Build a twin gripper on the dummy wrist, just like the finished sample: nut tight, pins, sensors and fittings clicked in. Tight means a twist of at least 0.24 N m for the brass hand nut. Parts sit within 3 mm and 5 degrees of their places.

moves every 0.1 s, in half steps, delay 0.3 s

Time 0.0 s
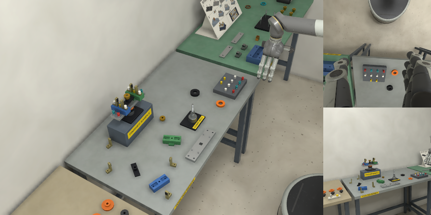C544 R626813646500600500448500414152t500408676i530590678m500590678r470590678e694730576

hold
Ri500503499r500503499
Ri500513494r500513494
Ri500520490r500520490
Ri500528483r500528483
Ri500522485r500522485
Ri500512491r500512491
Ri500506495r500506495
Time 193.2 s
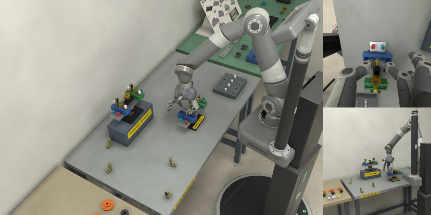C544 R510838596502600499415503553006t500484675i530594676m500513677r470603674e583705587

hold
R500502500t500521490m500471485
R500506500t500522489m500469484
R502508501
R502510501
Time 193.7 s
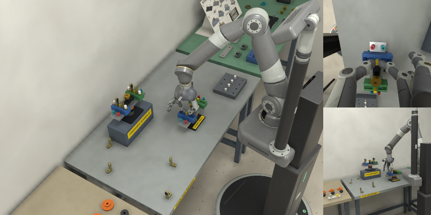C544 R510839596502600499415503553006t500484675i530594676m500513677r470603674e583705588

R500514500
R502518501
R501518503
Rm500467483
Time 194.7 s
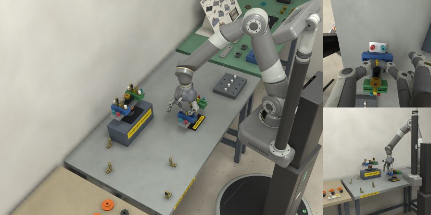C544 R510840596502600499415502553006t500484675i530594676m500513677r470603674e582706588

Rt500497500m500502500
Rt500497499m500503499r500501500
Rt500497500i500502499m500504500
Rt500497500i500504498r500502499
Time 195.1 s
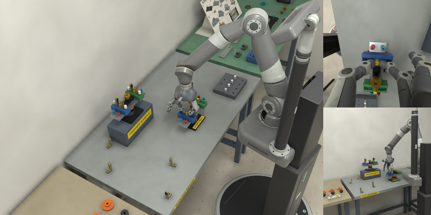C544 R510840596502600499415502553011t500482675i530594676m500516678r470603673e583706588

R500496500t500498500i500512494r500508495
R500486500i500516491m500502500r500508495
R500474500t500496500i500516490m500504500r500513491
R497466492500494500500t500496501i500515490r500508494
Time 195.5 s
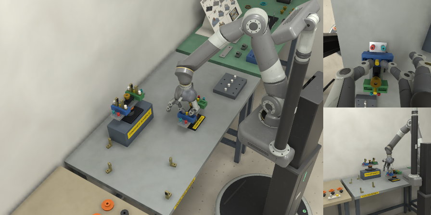C544 R510840596502600499415502553017t500479675i530599674m500519678r470605672e583706588

R494462480500488500500i500511492r500512490
R484470458500474500500i500508494r500508493
R476480437500462500500i500506495r500507494
R472492424500450500500i500505496
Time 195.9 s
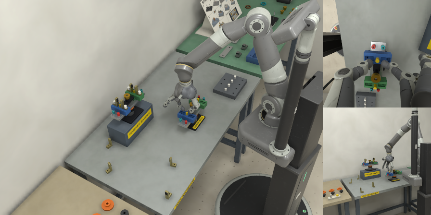C544 R509833594502600499413502549024t500475676i530618662m500523678r470617664e586703584

R473500422500442500500r500502498
R474506425500440500500r500501499
R473512427500438500500e468516514
R474516430499436502500
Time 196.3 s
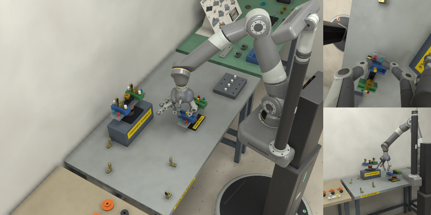C544 R504830578502600500401502515025t500475676i530624657m500523678r470624658e583704582

R475516432499436502500
R475518432499436502500
R477522433497438501500
R477526433497438501500
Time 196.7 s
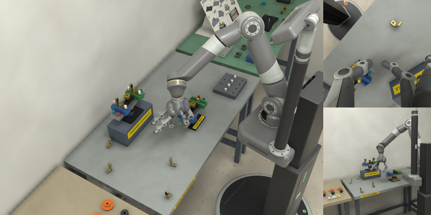C544 R498833563501600501406502466025t500475676i530625657m500523678r470625657e575708585

R475530432499440502500
R476534430499442502500
R477536433499448502500
R480538445499458502500
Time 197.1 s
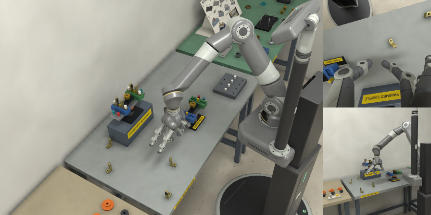C544 R492839548501600501433501426025t500475676i530625657m500523678r470625657e564714586

R484538458499468502500
R492530474499480502500
R497520488499490502500
R500510496
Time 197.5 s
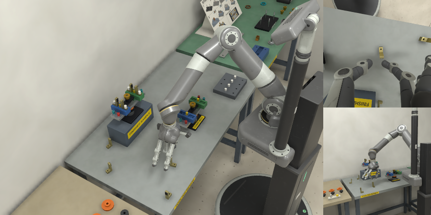C544 R488848535501600501461501408025t500475676i530625657m500523678r470625657e552722584

hold
hold
hold
hold
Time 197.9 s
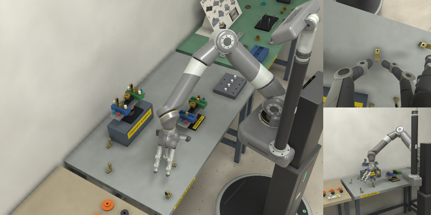C544 R487850533500600500465500406025t500475676i530625657m500523678r470625657e550724583

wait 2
R500508500500498500500
R500516500
R499526502498498499500
R499532502500496500500t500504500m500497501
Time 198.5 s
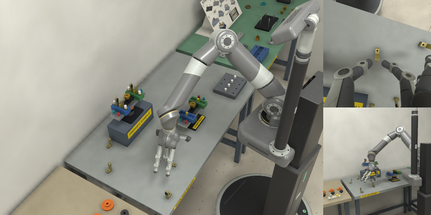C544 R487851533500600500466500406025t500475676i530625657m500523678r470625657e550724583

R499528502t500505500m500496501
R501518498500500500500t500505500m500496500
R501508498t500505500m500494500
Rt500505500m500494500
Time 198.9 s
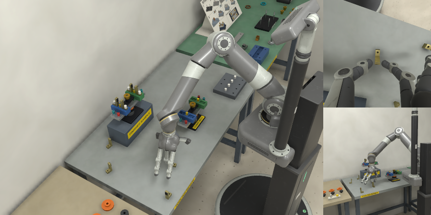C544 R487857534500600500468500405021t500477676i530625657m500521678r470625657e547727583

Rt500505500m500495500
Rt500503499i500499501m500494498r500499501
Rt500509496i500494505m500485493r500494505
Rt500515493i500493506m500475488r500493506
